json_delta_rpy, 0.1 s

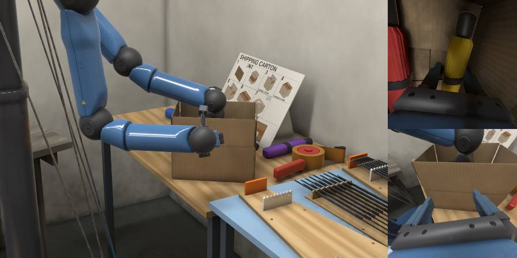R 418 -249 156, 32 87 -39, 95 -28 15, 94. L 533 -83 31, 13 24 -96, 44 86 27, 54. Base. Camera -194 -1857 821, 32 88 -34, 94 -34 0

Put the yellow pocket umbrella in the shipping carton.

{"left": {"grip": 0.64}}
